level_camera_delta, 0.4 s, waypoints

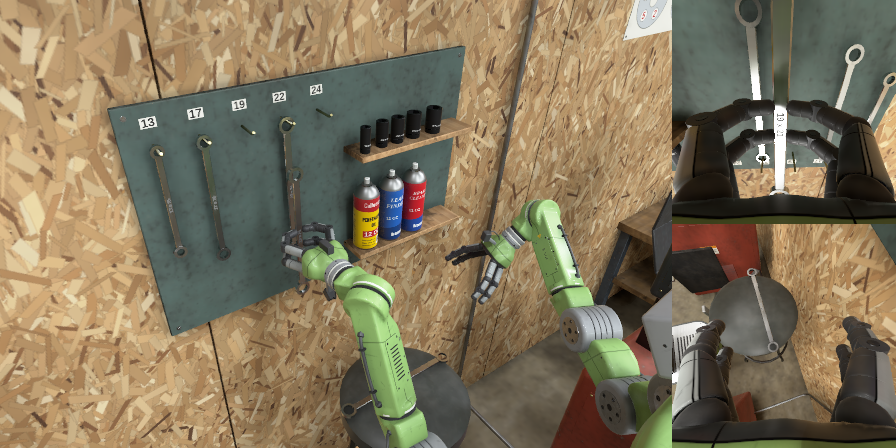R 345 819 990, -68 72 -11, -28 -12 95, 126, tips 18 -74 147, 18 74 147, -18 74 147, -18 -74 147. L -91 568 829, -58 0 82, -82 0 -58, 10, tips 19 9 129, 18 -17 129, -18 -17 129, -18 10 129. Camera 1885, -1 54 84, 100 1 0

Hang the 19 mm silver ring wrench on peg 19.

R500500500 L440435518500500500490t500484487i500526484m500526484r500473475
